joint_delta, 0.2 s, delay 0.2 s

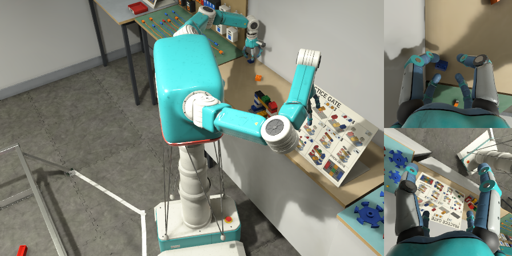R joints 86 75 -50 111 -68 109 143, 382 -293 408, -1 0 -100, -15 99 0, 126, tips 0 -73 123, 72 0 123, 0 72 123, -72 0 123. L joints 40 75 -56 62 -88 67 -108, 446 622 64, 6 -1 -100, -19 -98 -1, 48, tips 0 31 123, 30 0 123, 0 -30 123, -30 0 123. Torso joints 503. Base. Camera -108 -1381 1375, 6 74 -67, 99 -13 -5

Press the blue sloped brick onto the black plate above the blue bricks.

Rt500500500i500500500r500500500 L499462502401510488465501t500500500i500500500m500500500r500500500 B500500500
